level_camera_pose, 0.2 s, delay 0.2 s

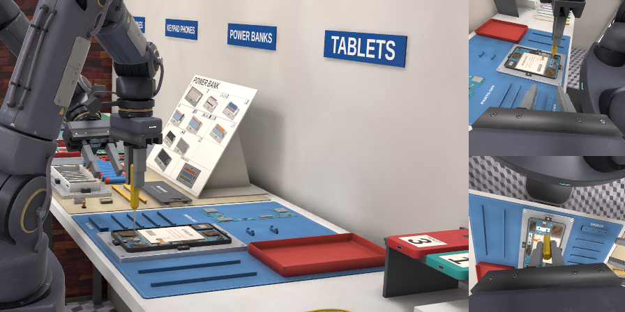R -174 316 1436, 1 100 0, -65 1 76, 15. L -249 329 1574, 44 63 -64, -82 0 -57, 40. Base. Camera 1301, 1 18 98, 100 -4 0
R456579609501600500435501576015 L438582643544563436418500443040 B500500500

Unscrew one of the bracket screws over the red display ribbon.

R456580609500600500400500499000
